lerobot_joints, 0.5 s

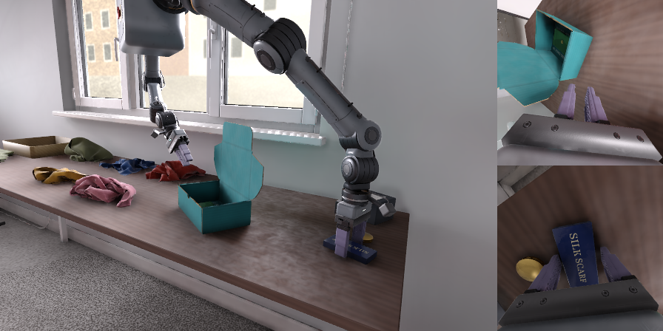R joints 45 48 -94 36 -43 11 -25, 400 -578 17, 0 0 -100, -95 -32 0, 74. L joints 8 51 -97 119 17 -24 100, 124 27 132, 25 -68 -69, -21 66 -72, 22. Torso joints 574. Base. Camera -150 -1093 387, 42 88 -23, 90 -43 4
{"right_j1.pos": 45.3, "right_j2.pos": 48.0, "right_j3.pos": -93.8, "right_j4.pos": 36.2, "right_j5.pos": -43.5, "right_j6.pos": 10.6, "right_j7.pos": -24.7, "right_grip.pos": 79, "left_j1.pos": 7.8, "left_j2.pos": 50.6, "left_j3.pos": -97.1, "left_j4.pos": 118.9, "left_j5.pos": 17.3, "left_j6.pos": -24.1, "left_j7.pos": 100.4, "left_grip.pos": 23, "t1.pos": 573.8, "forward.pos": 0.0, "left.pos": 0.0, "turn_left.pos": 0.0}

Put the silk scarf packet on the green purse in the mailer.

{"right_j1.pos": 45.2, "right_j2.pos": 47.2, "right_j3.pos": -94.0, "right_j4.pos": 34.6, "right_j5.pos": -43.3, "right_j6.pos": 11.3, "right_j7.pos": -25.0, "right_grip.pos": 73, "left_j1.pos": 7.8, "left_j2.pos": 50.5, "left_j3.pos": -97.1, "left_j4.pos": 118.9, "left_j5.pos": 17.2, "left_j6.pos": -24.0, "left_j7.pos": 100.4, "left_grip.pos": 23, "t1.pos": 573.7, "forward.pos": 0.0, "left.pos": -0.2, "turn_left.pos": 0.0}
